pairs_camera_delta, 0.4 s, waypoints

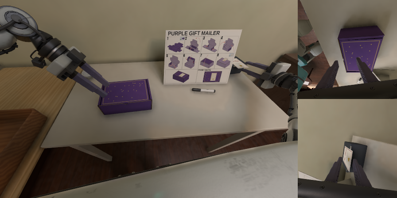R 617 -204 626, -16 -59 79, 4 80 60, 36. L -185 -43 415, 54 55 64, -14 -69 71, 60. Base. Camera 1235, 0 -62 -79

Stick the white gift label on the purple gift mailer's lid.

R: position x=-2 y=-7 z=+10 rotation rx=-0.1 ry=+0.1 rz=+0.1 | L: position x=+0 y=+0 z=+0 | base forward=+0 left=+0 turn_left=+0.0
